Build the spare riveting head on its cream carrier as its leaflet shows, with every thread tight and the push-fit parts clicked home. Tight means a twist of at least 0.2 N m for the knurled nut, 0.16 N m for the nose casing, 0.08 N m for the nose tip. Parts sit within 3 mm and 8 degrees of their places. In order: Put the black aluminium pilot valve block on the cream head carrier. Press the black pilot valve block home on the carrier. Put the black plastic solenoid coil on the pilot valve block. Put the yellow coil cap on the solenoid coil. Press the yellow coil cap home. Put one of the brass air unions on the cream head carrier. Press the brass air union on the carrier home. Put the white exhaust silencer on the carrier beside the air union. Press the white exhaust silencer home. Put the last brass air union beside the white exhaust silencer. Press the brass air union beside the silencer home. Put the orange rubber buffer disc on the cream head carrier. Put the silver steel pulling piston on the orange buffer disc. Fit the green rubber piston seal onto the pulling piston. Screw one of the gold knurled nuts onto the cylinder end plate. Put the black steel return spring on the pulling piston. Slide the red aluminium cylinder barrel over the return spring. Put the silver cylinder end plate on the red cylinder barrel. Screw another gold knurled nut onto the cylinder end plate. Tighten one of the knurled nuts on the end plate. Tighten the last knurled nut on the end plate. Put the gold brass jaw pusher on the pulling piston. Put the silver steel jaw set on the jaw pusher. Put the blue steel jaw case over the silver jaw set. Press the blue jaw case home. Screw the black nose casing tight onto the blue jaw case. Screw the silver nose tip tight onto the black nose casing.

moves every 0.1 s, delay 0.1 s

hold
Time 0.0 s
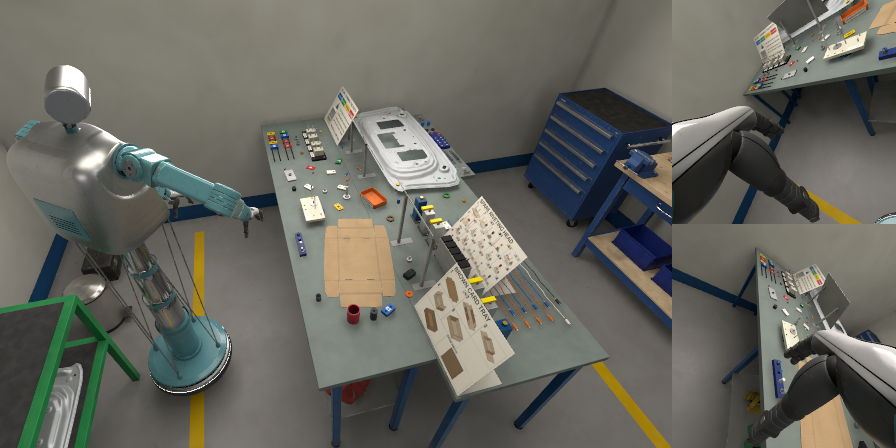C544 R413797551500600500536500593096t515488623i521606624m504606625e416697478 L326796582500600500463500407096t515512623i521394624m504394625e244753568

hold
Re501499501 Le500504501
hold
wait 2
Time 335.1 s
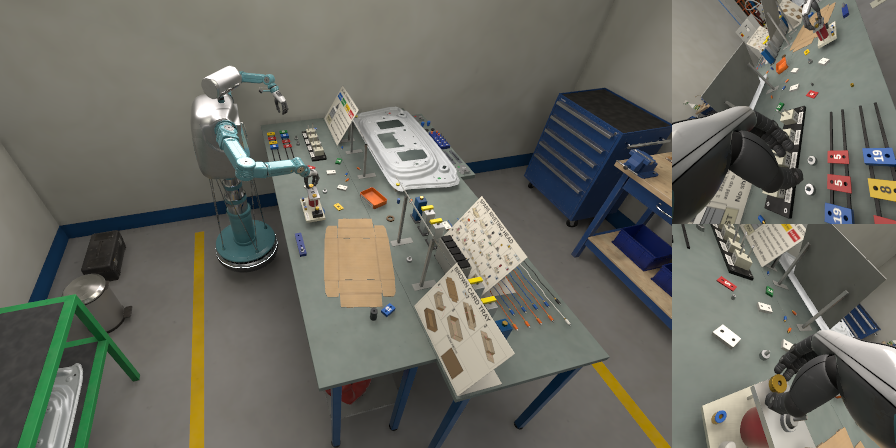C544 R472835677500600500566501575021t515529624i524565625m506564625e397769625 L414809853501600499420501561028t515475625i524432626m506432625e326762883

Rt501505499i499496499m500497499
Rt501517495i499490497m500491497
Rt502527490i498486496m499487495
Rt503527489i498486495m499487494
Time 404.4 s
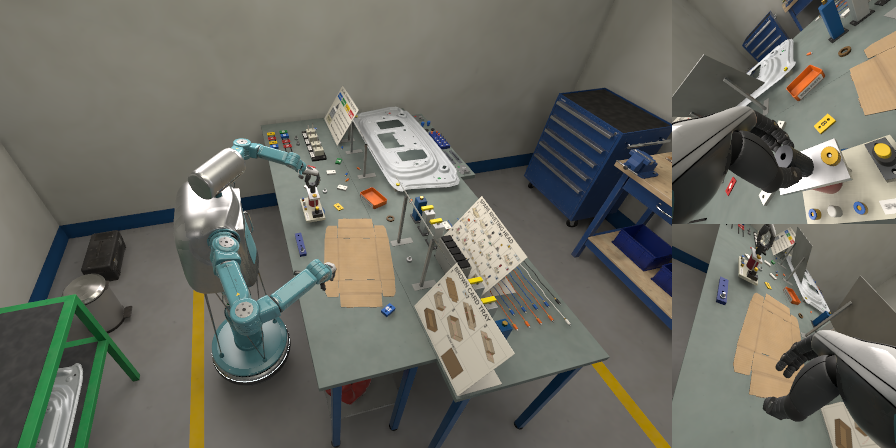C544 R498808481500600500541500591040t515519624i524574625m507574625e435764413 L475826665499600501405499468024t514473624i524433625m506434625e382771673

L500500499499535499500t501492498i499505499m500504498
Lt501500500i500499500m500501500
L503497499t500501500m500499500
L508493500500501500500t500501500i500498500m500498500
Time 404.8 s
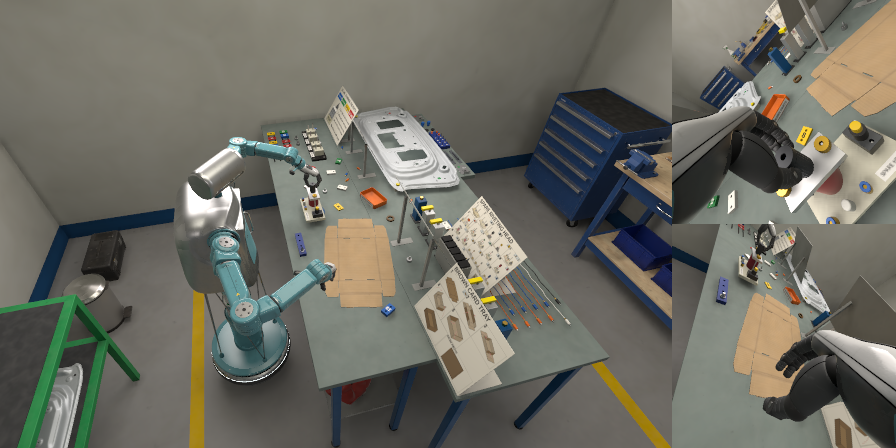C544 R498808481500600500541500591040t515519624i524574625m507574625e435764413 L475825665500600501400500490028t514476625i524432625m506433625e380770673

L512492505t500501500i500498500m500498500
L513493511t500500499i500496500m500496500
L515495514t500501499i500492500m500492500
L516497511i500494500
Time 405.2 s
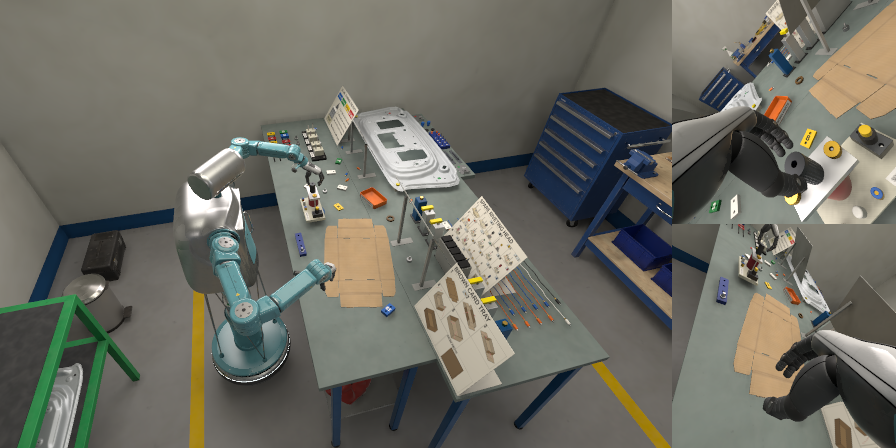C544 R497808481500600500541500591040t515519624i524574625m507574625e435764413 L479823669500600501400500491044t514487625i524427625m506429625e384770672

L518499505t502495499
L520499499t503493499
L518499493499499500500t504492499
L513500488t505493499e512500497
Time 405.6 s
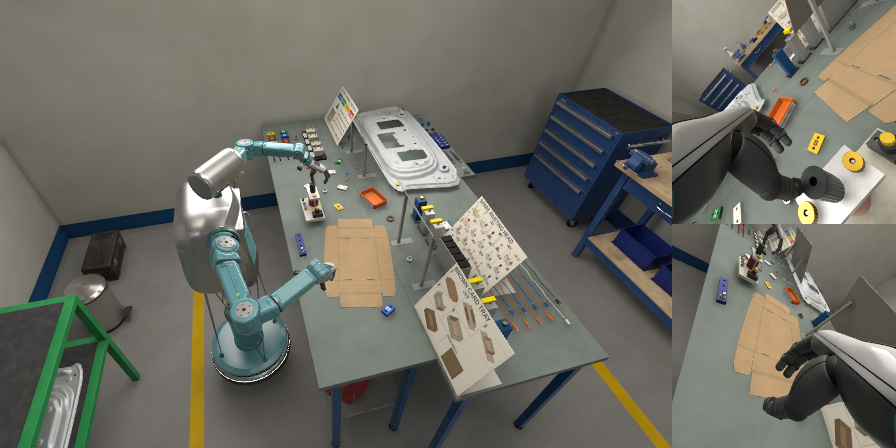C544 R498808481500600500541500591040t515519624i524574625m507574625e435764413 L487823670500600500400500492044t512483624i524424625m506424625e391772671

L504500485t505496500e505499499
L496500485t501501501e497498501
L488501487t499503501
L483501490
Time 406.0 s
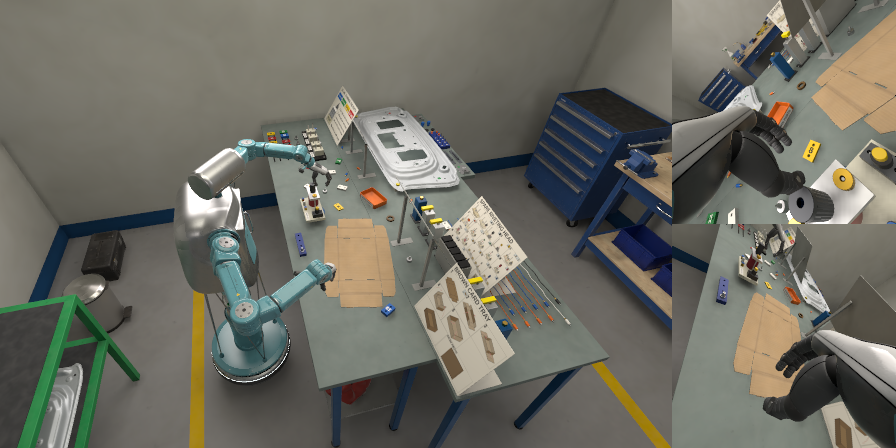C544 R498808481500600500541500591040t515519624i524574625m507574625e435764412 L486823663500600500400500491039t516478624i524424625m506424625e390771671

L481502495t499506501
L482501501t498509501
L486501508t496509501
L491501514500500500500t495508500
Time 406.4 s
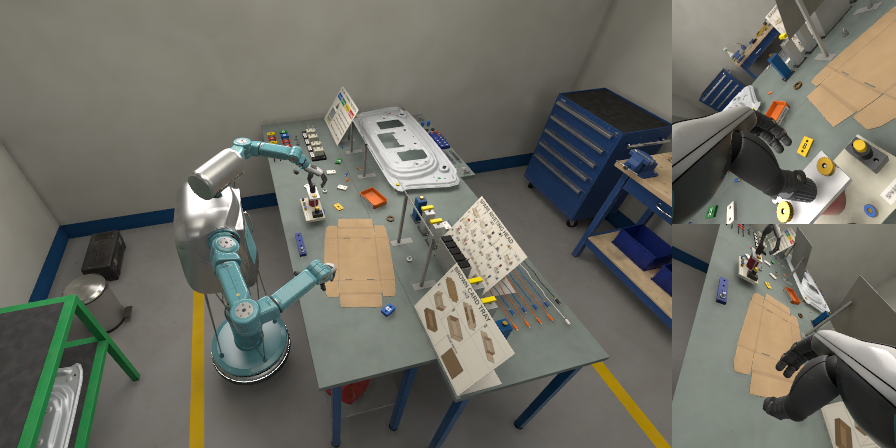C544 R498808480500600500541500591040t515519624i524574625m507574625e435764412 L480823662500600500400500491043t518482625i524424625m506424625e384770672

L497501517t495505500
L503501518t495502500
L508501516t495498500
L513500512t496495500
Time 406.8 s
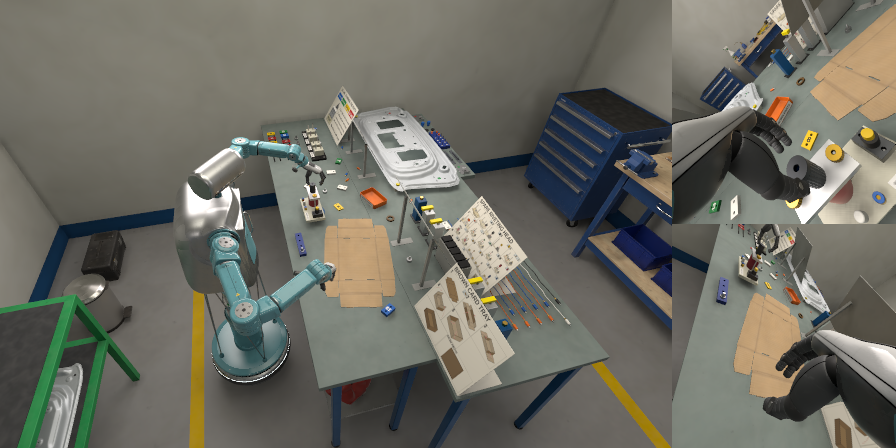C544 R498808481500600500541500591040t515519624i524574625m507574625e435764413 L480823669500600500400500491052t514491625i524424625m506424625e384770672

L517499506t498492499
L519500499t500492499
L517500493t503492499
L512500489t504494500
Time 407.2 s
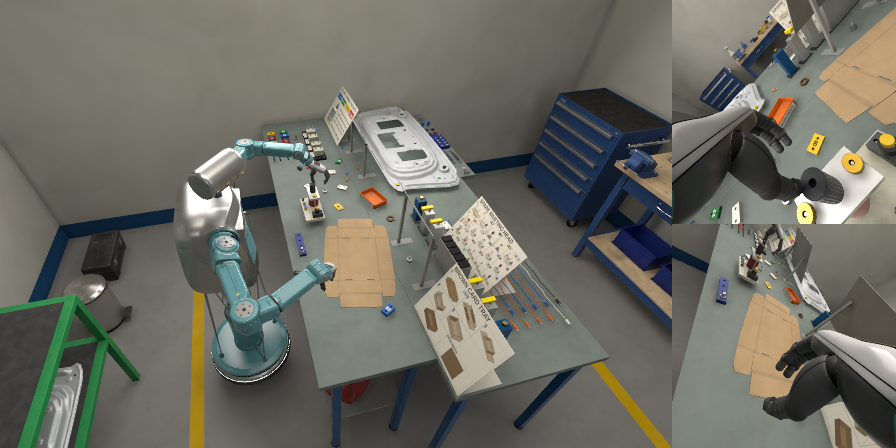C544 R498808481500600500541500591040t515519624i524574625m507574625e435764413 L487823669500600500400500491043t510483624i524424625m506424625e390772671

L504500486t505497500
L496500485t503500501
L488500487t502503501
L483501490
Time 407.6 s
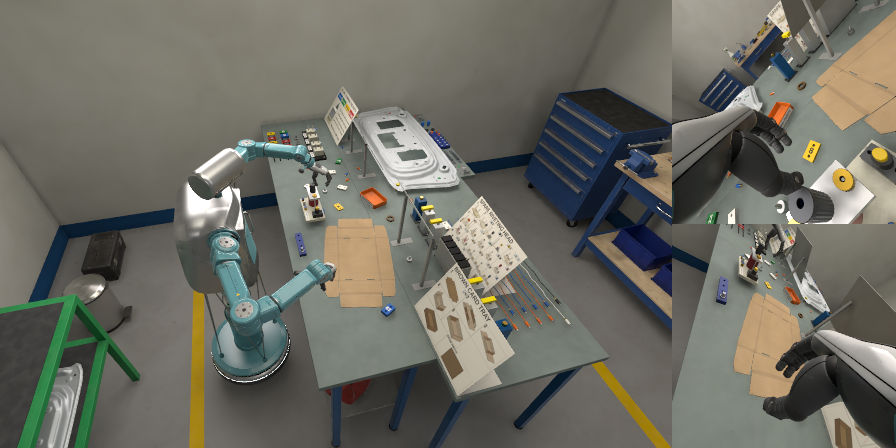C544 R498808481500600500541500591040t515519624i524574625m507574625e435764412 L486823663501600500400501491038t515477624i524424625m506424625e390772671

L481501495t501507501
L482501502t499510501
L486501509t497510500
L491501513t496508500
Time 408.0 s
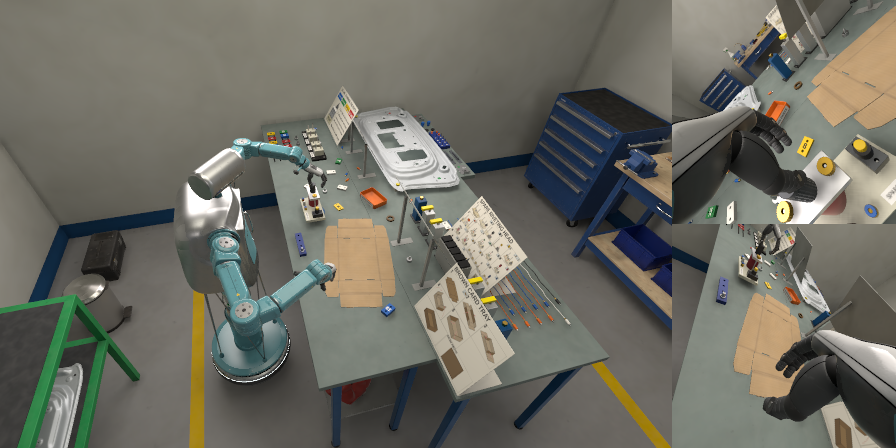C544 R498808480500600500541500591040t515519624i524574625m507574625e435764412 L480823662500600500400500491044t519483625i524424625m506424625e384771672

L497501516t495505500
L503500518t495501500
L508500514t497498500
L513500510t497495499
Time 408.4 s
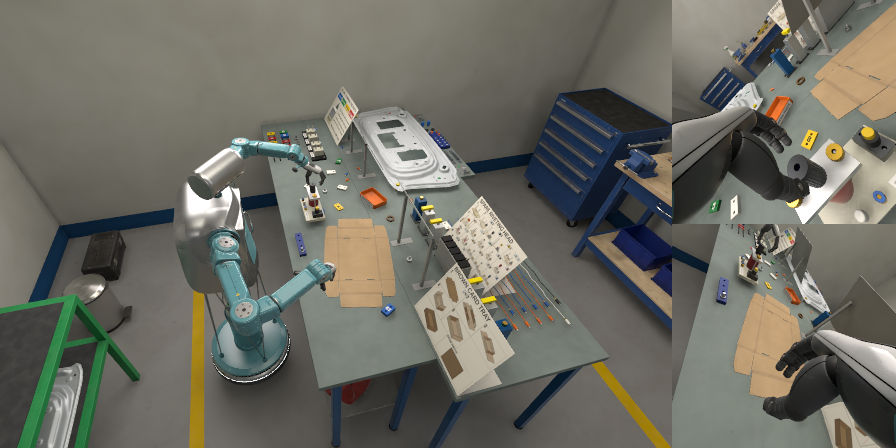C544 R498808481500600500541500591040t515519624i524574625m507574625e435764413 L480823669500600500400500491051t513490625i524424625m506424625e384771672

L511500506t500494499
Lt501492500
Lt503491500
Lt504492500
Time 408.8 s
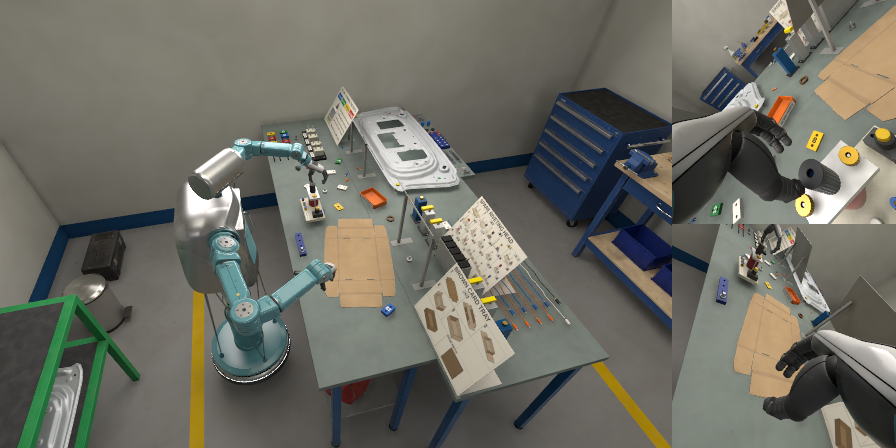C544 R498808481500600500541500591040t515519624i524574625m507574625e435764413 L483823671500600500400500491046t511485624i524424625m506424625e386771672

L501500499
L503500499t505496500
L509500498e509497499
L514500495t504499500e514500497
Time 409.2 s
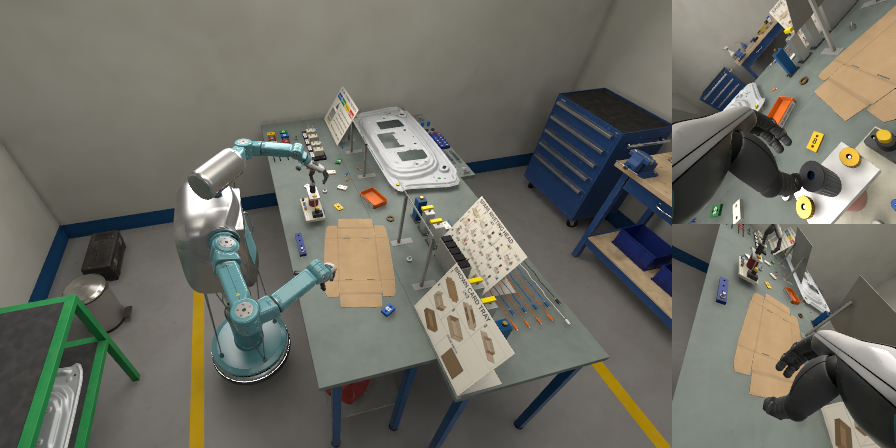C544 R498808481500600500541500591040t515519624i524574625m507574625e435764413 L484823671500600500400500491041t513480624i524424625m506424625e388771672

L514500490t505500500e513502497
L508501486t504502501
L500500486t500503500
L493500486
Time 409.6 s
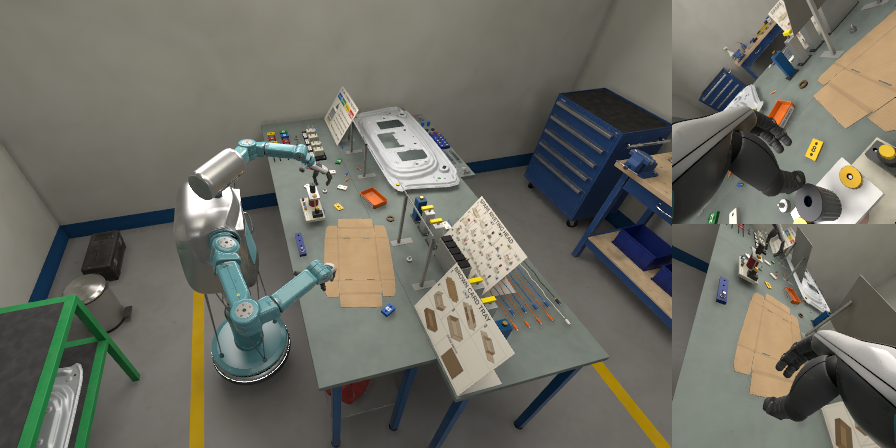C544 R498808481500600500541500591040t515519624i524574625m507574625e435764413 L488823665500600500400500491041t517480624i524424625m506424625e392772671

L485500488t498503500
L481501491
L481501498t498507501
L484501506t497509501
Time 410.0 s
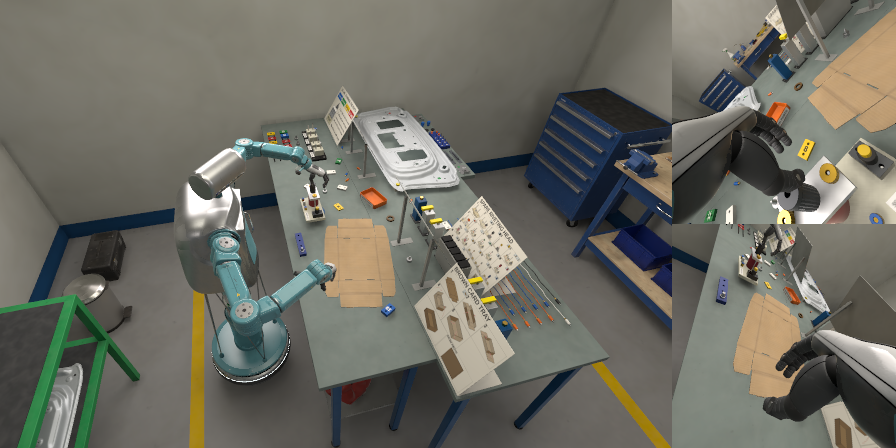C544 R498808480500600500541500591040t515519624i524574625m507574625e435764412 L482823661500600500400501491039t518479624i524424625m506424625e386771672

L489501512t496508501
L494501515t495506500
L500500518
L505500517
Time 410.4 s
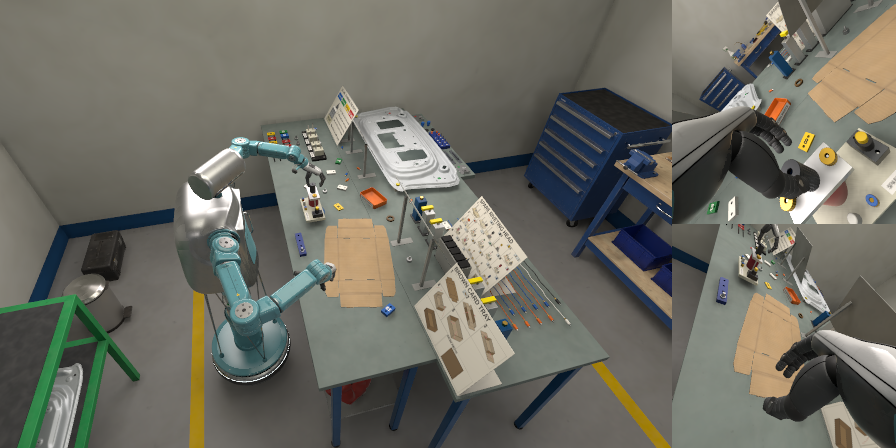C544 R498808480500600500541500591040t515519624i524574625m507574625e435764413 L479823666500600500400500491050t517489625i524424625m506424625e383770673

L511500514t495496500
L515500510t497493500
L518499503t499491500
L519499497t501490500
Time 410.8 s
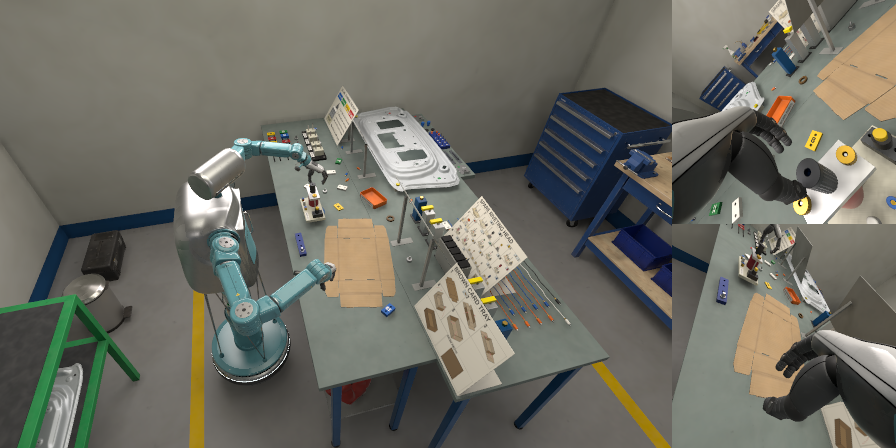C544 R498808481500600500541500591040t515519624i524574625m507574625e435764413 L484823670500600500400500491050t510489624i524424625m506424625e388771672

L516499491t504490499
L509500487t505493499
L500500485t504498500
L493500486t502502500
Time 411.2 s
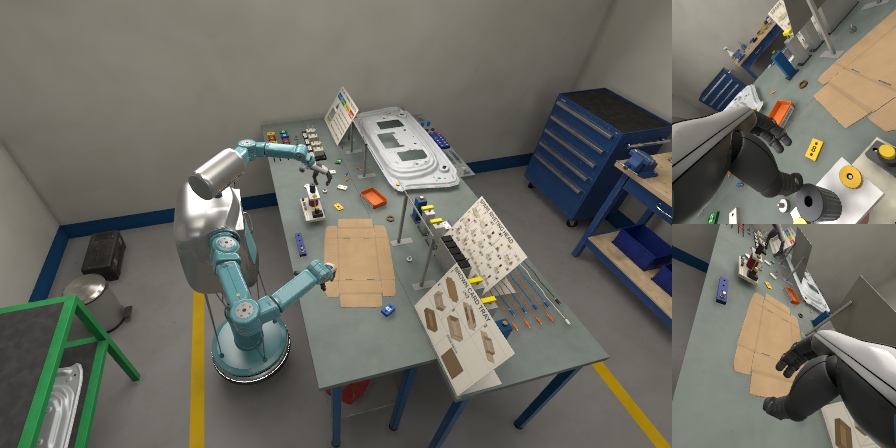C544 R498808480500600500541500591040t515519624i524574625m507574625e435764413 L488823665500600500400500491040t514479624i524424625m506424625e391772671

L486500489t501503500
L481501492t501506501
L481501498t500509501
L483501505t498511502
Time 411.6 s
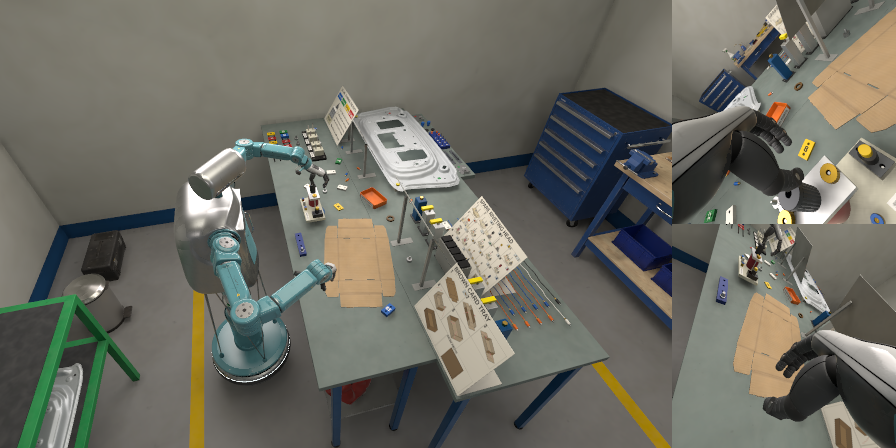C544 R498808480500600500541500591040t515519624i524574625m507574625e435764412 L482823661501600500400501491038t518478624i524424625m506424625e386771672

L489501511t496510501
L494501515
L500501518t495504500
L505500517t495500500
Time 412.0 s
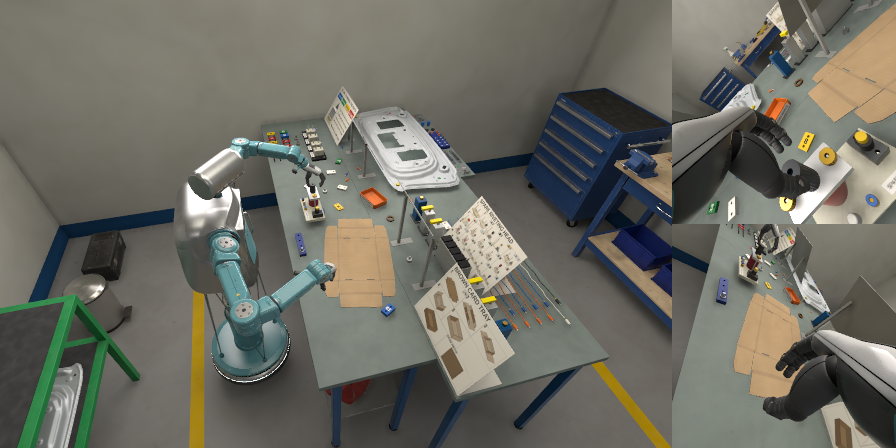C544 R498808480500600500541500591040t515519624i524574625m507574625e435764413 L479824666500600500400500491051t517490625i524424625m506424625e383770673

L511500514t495496500
L514500509t498494499e513499498
L517500502t500492499
L518499497t502493499
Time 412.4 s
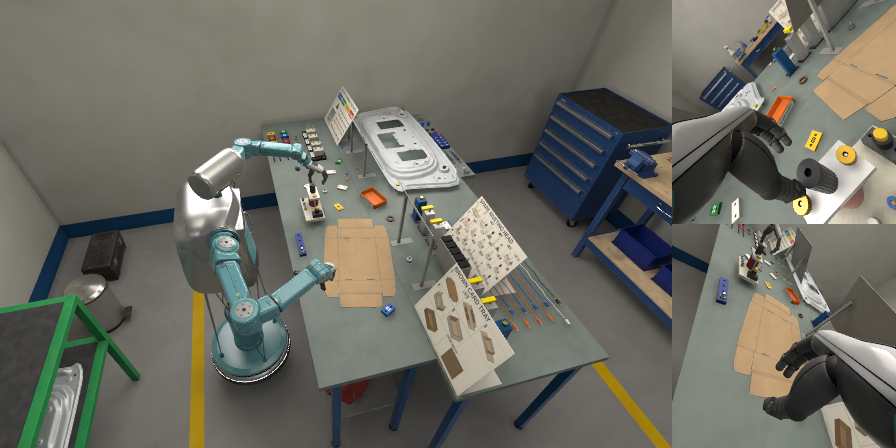C544 R498808481500600500541500591040t515519624i524574625m507574625e435764413 L484824670500600500400500491048t510488624i524424625m506424625e388771672

L515500491t504493500
L510500486t506494500
L500500484t505497500
L492500485t505499501
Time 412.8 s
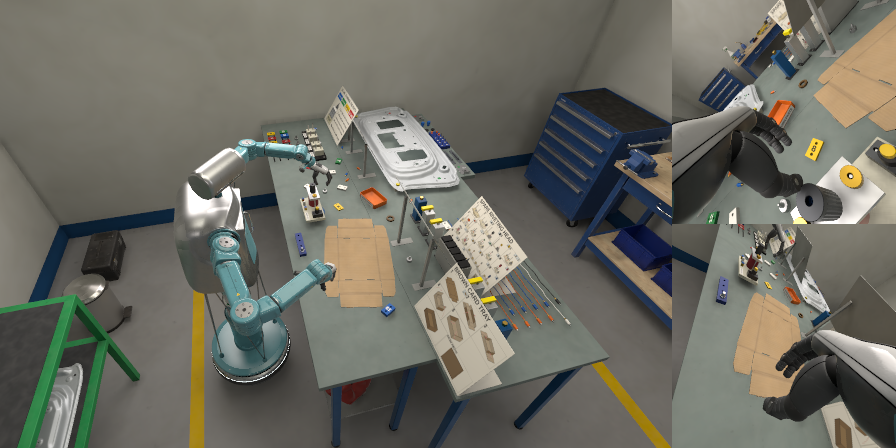C544 R498808480500600500541500591040t515519624i524574625m507574625e435764412 L488824665500600500400500491041t515480624i524424625m506424625e392772671

L485500489t501502500
L482501492t501505501
L482501498t499508501
L484501505t498510501
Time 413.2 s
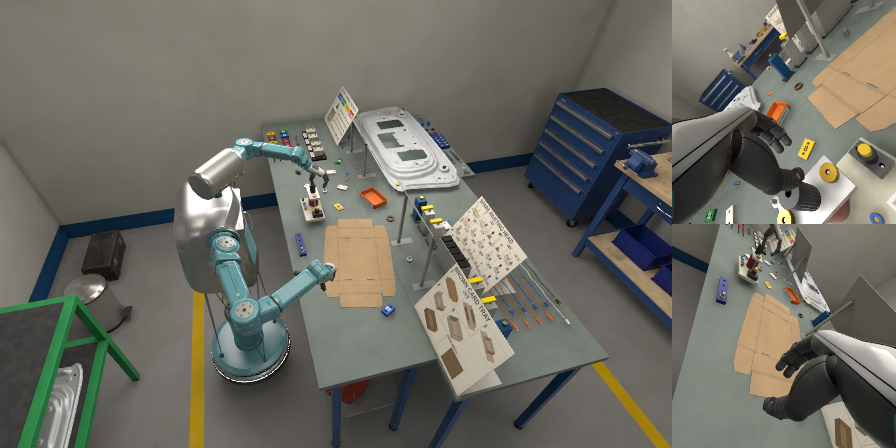C544 R498808480500600500541500591040t515519624i524574625m507574625e435764412 L482823661501600500400501491038t519477624i524424625m506424625e386771672

L488501511t496510501
L494501515t495508500
L500500518t494504500
L505500518t494500500
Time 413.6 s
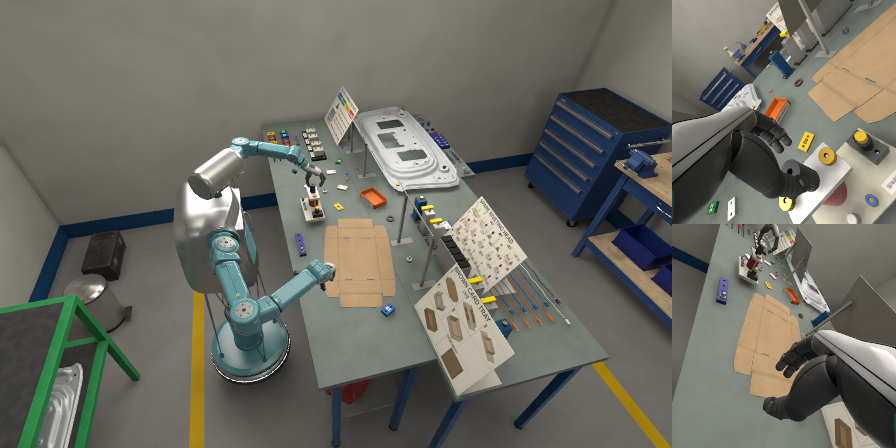C544 R498808481500600500541500591040t515519624i524574625m507574625e435764413 L479824666500600500400500491050t516489625i524424625m506424625e383770673

L511500513t496497500
L513500508t498494500
L508500504t500493500
L503500501t503493500
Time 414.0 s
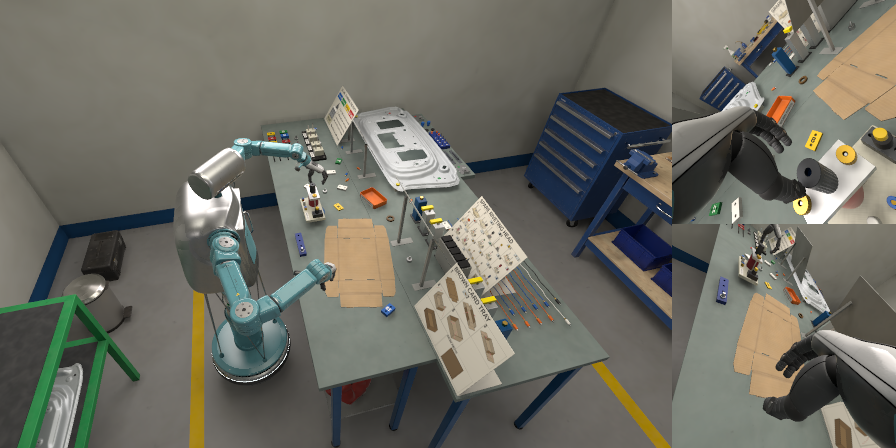C544 R498808481500600500541500591040t515519624i524574625m507574625e435764413 L483824670500600500400500491047t511487625i524424625m506424625e386771672

Lt504494499
hold
Lt504496500
L506499498t505497500
L513499496
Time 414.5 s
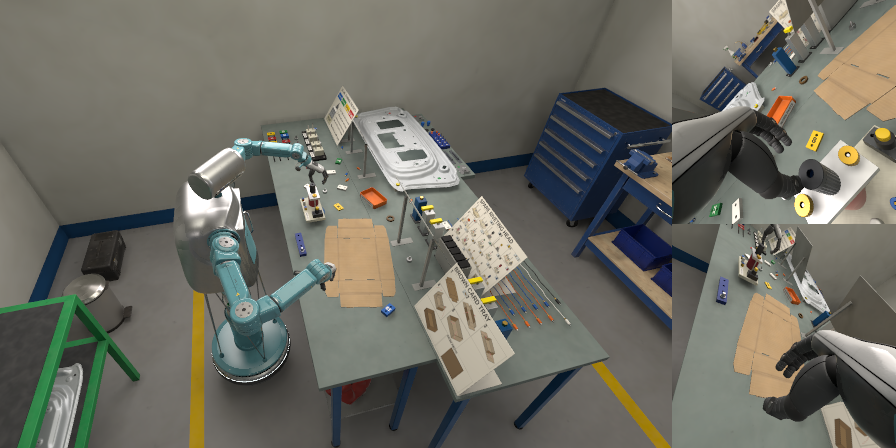C544 R498808481500600500541500591040t515519624i524574625m507574625e435764413 L483824671500600500400500491043t512482624i524424625m506424625e387771672

L516500492t506497500
L512501488
L504500485t505501500
L496500485t500502500
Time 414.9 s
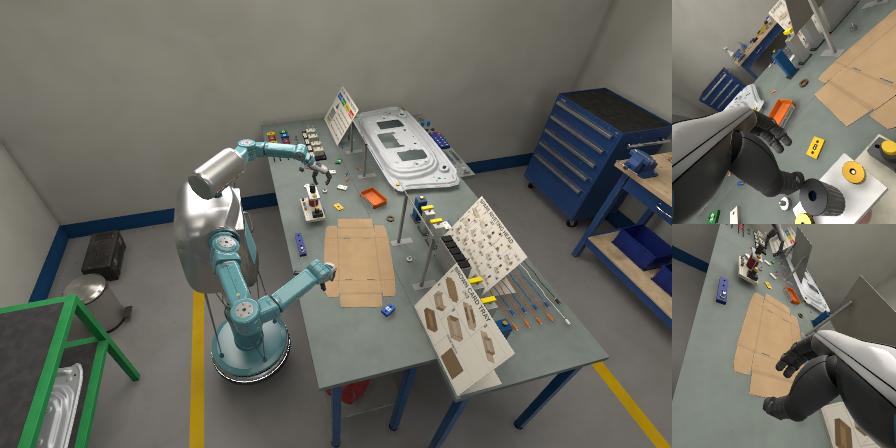C544 R498808480500600500541500591040t515519624i524574625m507574625e435764412 L488824667500600500400500491040t517480624i524424625m506424625e392772671

L489501487t498503500
L483501490t497503500
L482501491t497505501
L484501491t496508501
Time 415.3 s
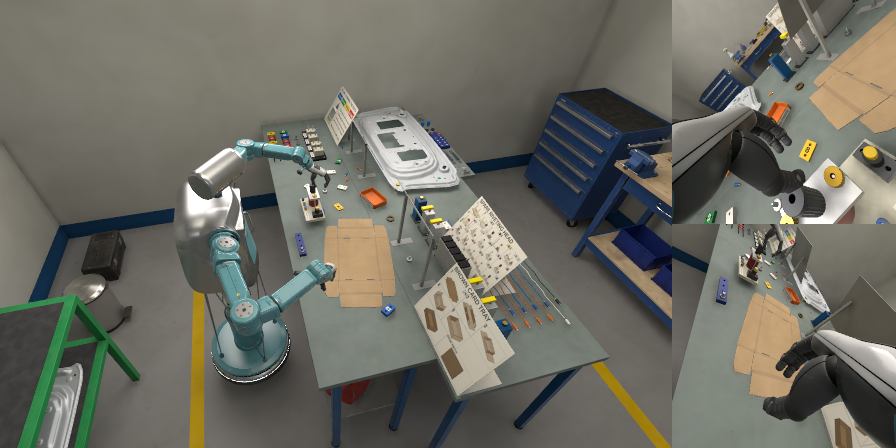C544 R498809480500600500541500591040t515519624i524574625m507574625e435764412 L484823661501600500400501491037t518476623i524424625m506424625e387771672

L486500495t496507501
L486500502t499502500
L487500510t501499500
L490500517
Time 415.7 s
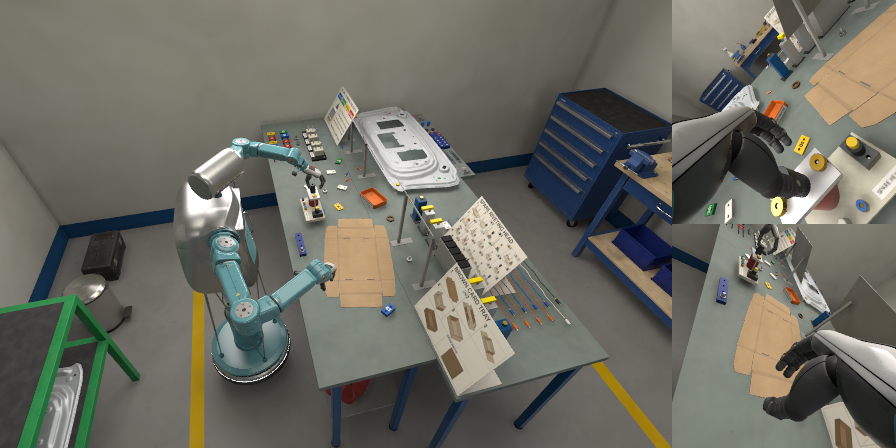C544 R498808481500600500541500591040t515519624i524574625m507574625e435764413 L477824661500600500400500491045t514485624i524424625m506424625e381770673

L495500515
hold
L500500501
hold
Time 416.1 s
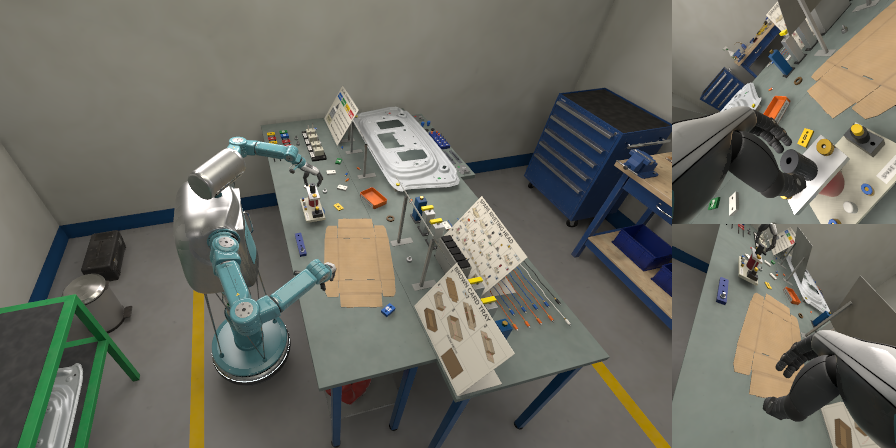C544 R498808481500600500541500591040t515519624i524574625m507574625e435764413 L475824665500600500400500491044t515483624i524424625m506424625e380769673

hold
L499504500t500497500i500502500m500502500
L499507500500498500500t501491499i499504500m500503500
L499506500500488500500t500498500i500502500m500501500
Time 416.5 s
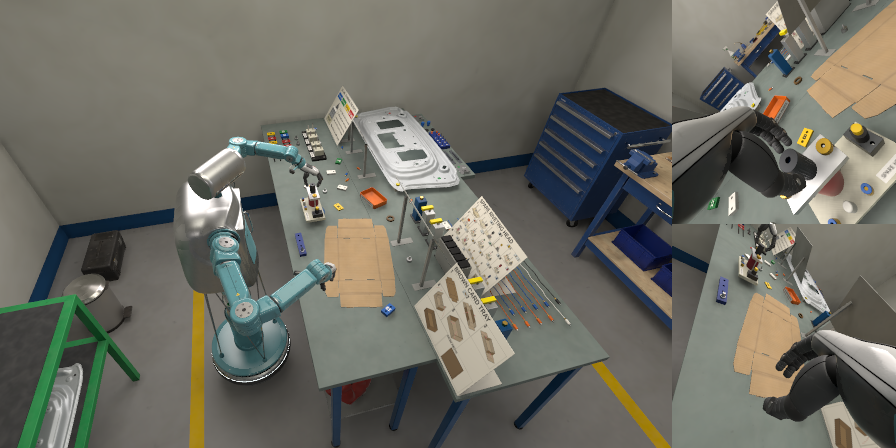C544 R498808481500600500541500591040t515519624i524574625m507574625e435764413 L475825665500600500401500490039t515480624i524426625m506426625e379770673

L500502500500477500500t500491499i500504500m500504500
L500500500500472500500t500502500i500499500m500500501e509501499
L500500500500472500500t500500501i500502500m500501500
L500500500500482500500t500502500i500504500m500505500
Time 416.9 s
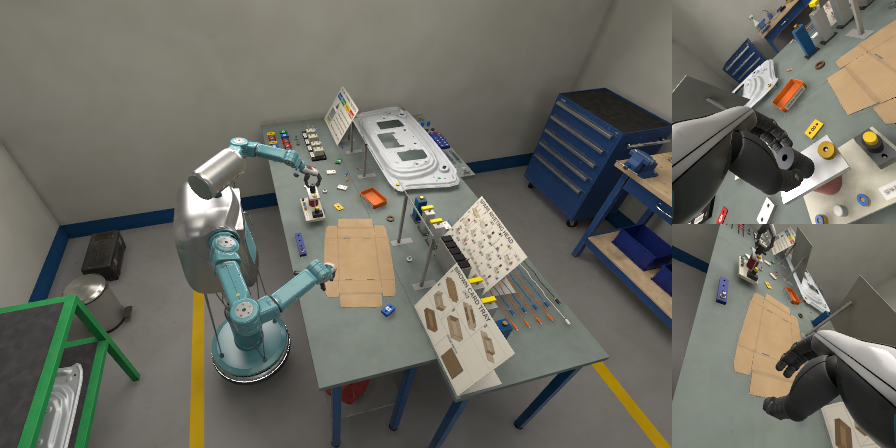C544 R498808481500600500541500591040t515519624i524574625m507574625e435764413 L475826665500600500411500455035t515477624i524427625m506427625e382770673

L501500500500493500500t500501500m500505500
Li500504500m500504500
L500500500i500504500m500505500
Li500504500
Lt500496500i500501500m500501500
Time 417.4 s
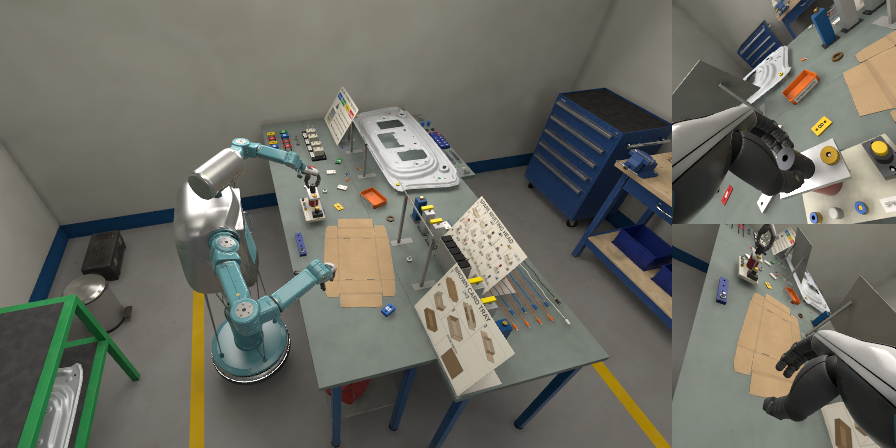C544 R498808481500600500541500591040t515519624i524574625m507574625e435764413 L475826665500600500414500450029t515478624i524434625m506434626e383771672

Lt501485497i499505498m500505497
L499500500500502500500t502474492i498511496m500510495
L499500500500514500500t503470489i498515495m500514494
L500499500500527500500
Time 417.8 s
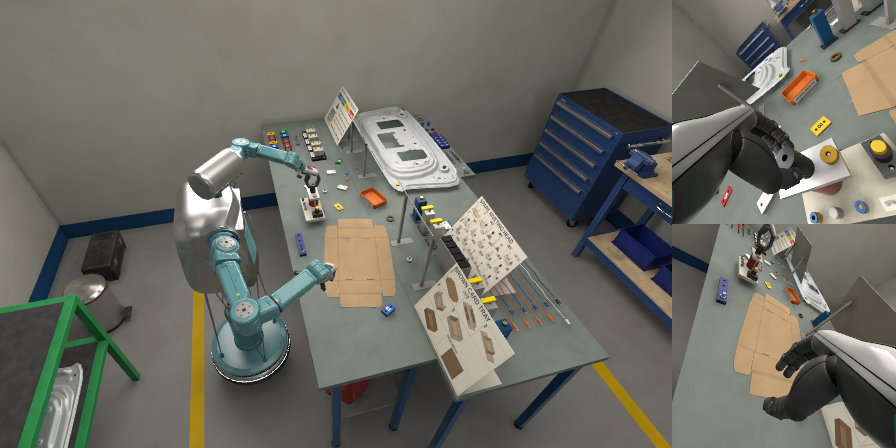C544 R498808481500600500541500591040t515519624i524574625m507574625e435764413 L475826665500600500410500457023t516473623i524434625m506435624e382771673

L500499499500533500500t502471489i498517495m499516494
L500499499500535500500
L500499499500535500500t499471489
L500499498500535500500
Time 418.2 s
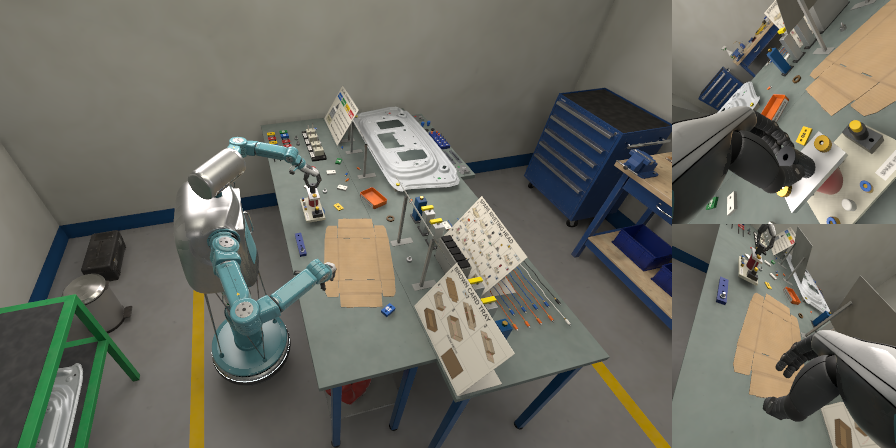C544 R498808481500600500541500591040t515519624i524574625m507574625e435764413 L475826666500600500400500503022t521472624i524434625m505437625e380770673

L500499498500535500500t495471489m501513494
L500499498500536500500t493473490i498517494m501512494
L499499497500536500500t491474491i498516495m501511495e521504497
L499500498500536501500t488476491m501510495
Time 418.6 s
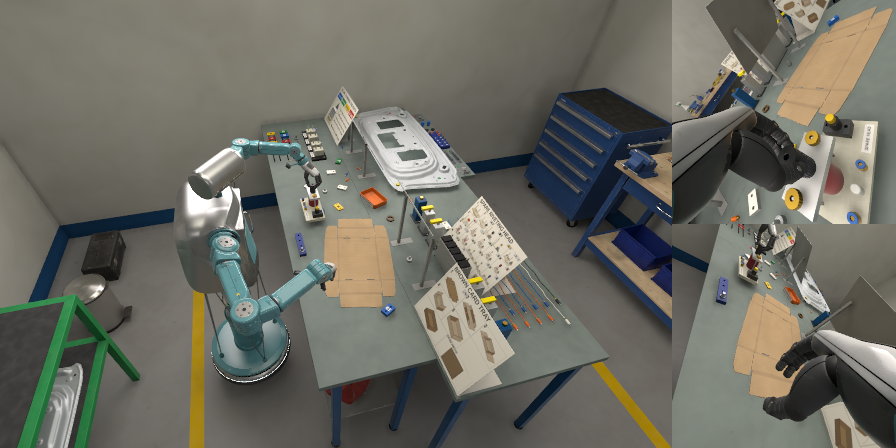C544 R498808480500600500541500591040t515519624i524574625m507574625e435764412 L475826665501600500414500551020t524472624i524436625m505437625e385771672

L499500500500536501500t488477492i498512496
L500500501500536500500t485479493i498511497m501510496
L501499504501535500500t485481493i499507498
L502499504501535500500t483483493i499506498
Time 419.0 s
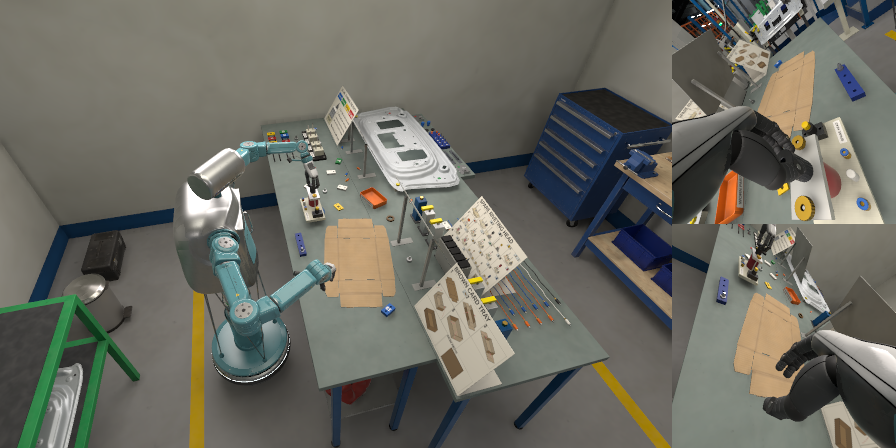C544 R497808480500600500541500591040t515519624i524574625m507574625e435764412 L474826664500600499449500586016t525469623i523439624m506435625e398774668

L504499505501535500500t483486494i500504498
L504500503501533500500t484488495
L504499502501522500500t493487496i499505498m500510496
Lt493485495i498506498m500511495
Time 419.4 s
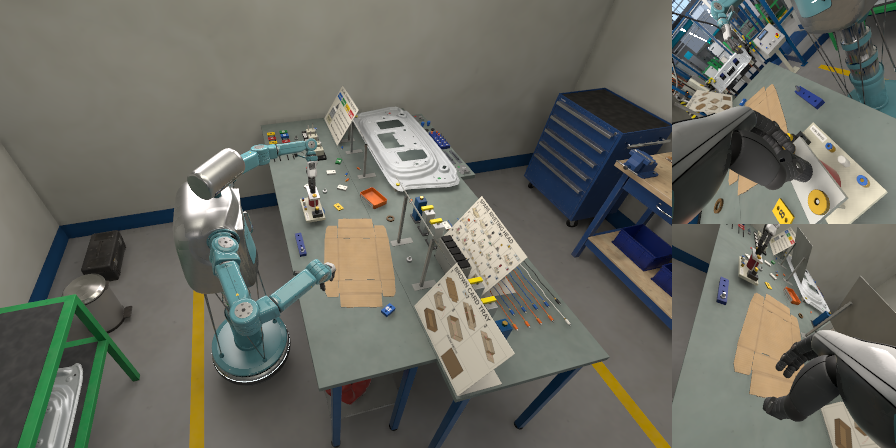C544 R497808480500600500541500591040t515519624i524574625m507574625e435764413 L474826665500600499489501599014t525466622i524440624m506435625e412774662

Lt493484494i498507498m499512495
hold
Lt491486495
L505499502t495493498i500504499m500506498
Lt500501500i500499500m501500500
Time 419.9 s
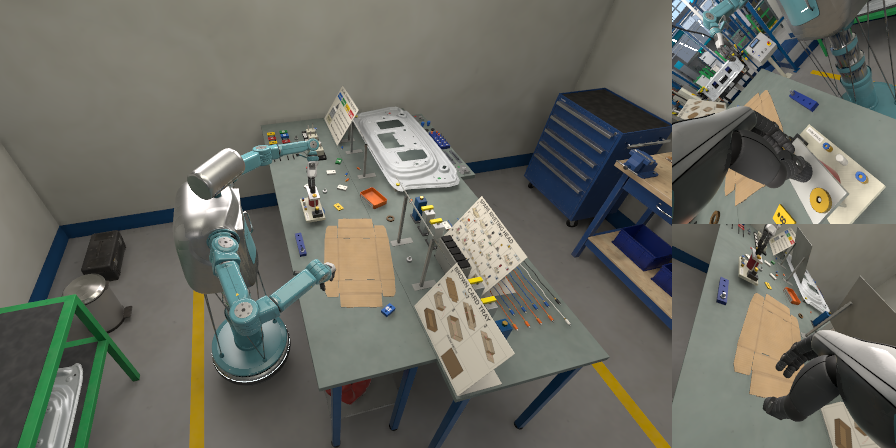C544 R497808480500600500541500591040t515519624i524574625m507574625e435764413 L474826665500600499491501600013t527465622i523439624m506434625e413774662

L505500502m500499500
Lt499502500i499499500m500499500
Lt497502500i500499499m500498499
Lt497503500i500499499m500497499
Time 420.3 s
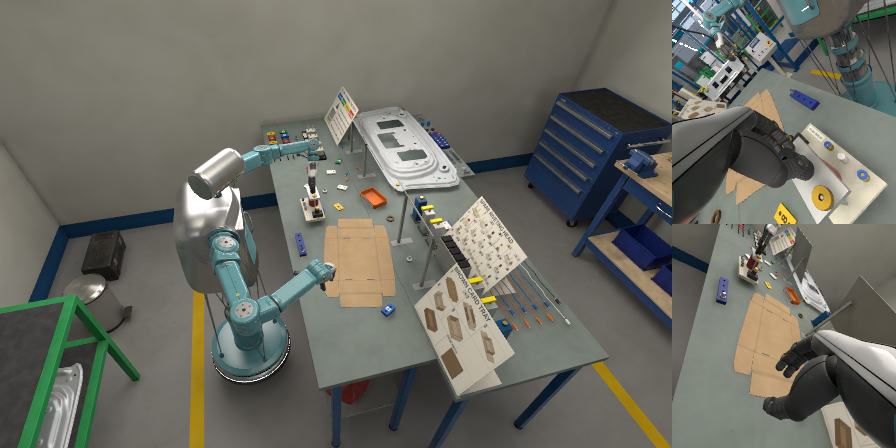C544 R498808480500600500541500591040t515519624i524574625m507574625e435764413 L475826665500600499491501600018t530467622i523435624m506432625e413774661

L502500501501487500500t492510502i500492500m500494500e484499509
L502500501501465500500t487513502i500490501
L500500501500449500500t484513501i500490501
L498500501500444500500t489507501i500497501e440493522
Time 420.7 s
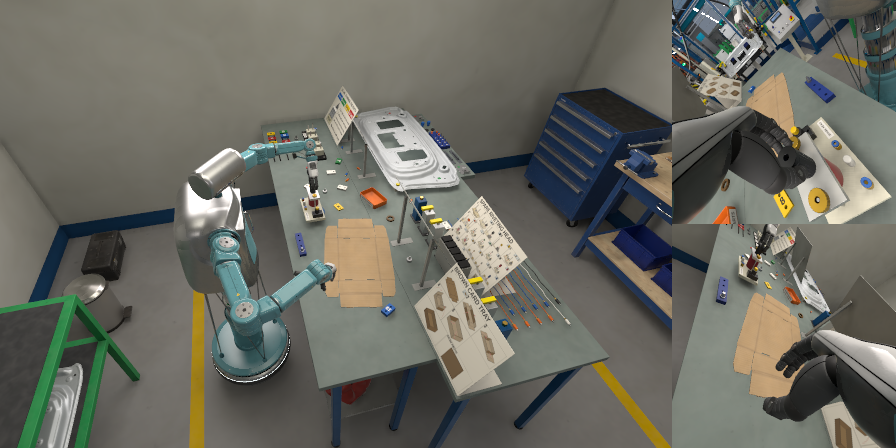C544 R498808481500600500541500591040t515519624i524574625m507574625e435764413 L475826666500600501443499582041t516482624i524424625m506427625e400774668

L498500500500446500500t497501500i500501500
L499500499499451499500t501498500i500502500
L500500499499456499500t501496500i500502500m500502500
L500500500499472499500t501492500i500507500m500508500
